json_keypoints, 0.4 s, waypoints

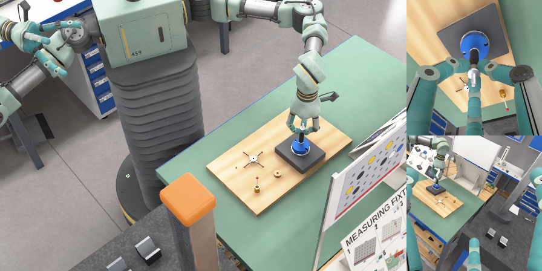R 266 -255 483, 65 75 -7, 74 -65 -17, 142, tips 0 -82 147, 71 41 147, -71 41 147. L 535 373 149, 0 0 -100, 90 44 0, 13, tips 0 13 146, 13 -8 146, -13 -7 146. Base. Camera 1440 -166 1370, -62 15 -77, 31 95 -7
{"right": {"points": [188.0, -345.7, 491.3, 206.7, -202.2, 496.5, 326.1, -308.3, 468.9], "thumb": [0.0, -81.8, 146.7], "index": [70.7, 40.8, 146.7], "middle": [-70.7, 40.8, 146.7]}, "left": {"points": [535.0, 372.9, 269.3, 549.4, 380.1, 149.2, 520.2, 366.0, 149.3], "thumb": [0.0, 13.5, 145.8], "index": [12.5, -7.5, 145.7], "middle": [-13.0, -6.9, 145.7]}, "base": [0.0, 0.0, 0.000]}

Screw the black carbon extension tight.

{"right": {"points": [187.9, -345.7, 491.2, 206.5, -202.2, 496.4, 326.0, -308.3, 469.0]}, "left": {"points": [534.3, 372.9, 269.3, 542.3, 367.5, 149.3, 526.0, 379.0, 149.4], "thumb": [0.0, 5.2, 141.6], "index": [2.4, 0.2, 139.7], "middle": [-0.6, -2.3, 139.1]}}
